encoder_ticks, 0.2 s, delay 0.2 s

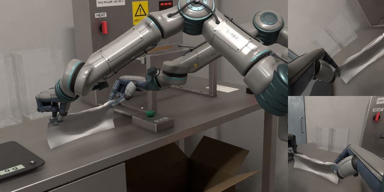R joints 115 -17 60 70 33 39 -52, 576 338 87, 24 65 -72, 93 6 36, 0, tips 16 43 121, 17 58 121, 6 33 76, -8 29 70, -18 31 62. L joints 130 4 -60 93 -88 70 56, 569 541 85, 34 3 -94, -94 -6 -34, 0, tips 15 -41 122, 17 -55 121, 7 -33 70, -8 -29 64, -17 -31 56. Torso joints 617. Camera -404 1007 427, 75 -61 -26, -64 -77 -4
3362,1854,2734,2846,2427,2493,1459,0,16,43,121,17,58,121,6,33,76,-8,29,70,-18,31,62,3532,2090,1370,3104,1041,2845,2685,0,15,-41,122,17,-55,121,7,-33,70,-8,-29,64,-17,-31,56,617

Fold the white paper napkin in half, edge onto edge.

3378,1842,2767,2931,2419,2643,1378,0,15,46,120,16,54,121,6,33,77,-8,29,68,-17,31,63,3568,2098,1369,3207,1040,2883,2579,0,16,-50,118,18,-46,118,7,-33,70,-8,-29,63,-17,-31,58,618
